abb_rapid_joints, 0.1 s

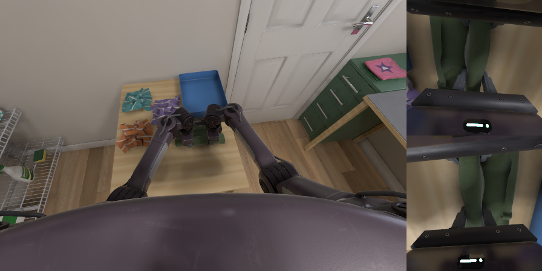R joints 26 0 -22 60 -57 -77 -20, 506 -54 778, 0 3 -100, 99 11 1, 35. L joints 16 -4 -17 69 -32 -84 -35, 495 52 778, 1 -4 -100, -99 -11 0, 35. Torso joints 816. Base. Camera 121 -3 1509, 49 -2 -87, -4 -100 0
T_ROB_R: MoveAbsJ [25.7,0.3,-21.9,59.7,-57.0,-76.6,-20.3], vmax, fine, tool0;
T_ROB_R: g_MoveTo 35.0;
T_ROB_L: MoveAbsJ [16.1,-3.5,-17.2,69.4,-31.7,-83.7,-34.6], vmax, fine, tool0;
T_ROB_L: g_MoveTo 34.5;
Set_torso [815.7];
Set_base [0.0,0.0,0.0];

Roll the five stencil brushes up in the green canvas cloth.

T_ROB_R: MoveAbsJ [24.6,1.0,-22.1,62.3,-57.3,-76.9,-19.5], vmax, fine, tool0;
T_ROB_R: g_MoveTo 32.2;
T_ROB_L: MoveAbsJ [15.2,-2.9,-18.0,71.6,-31.6,-83.8,-34.0], vmax, fine, tool0;
T_ROB_L: g_MoveTo 31.8;
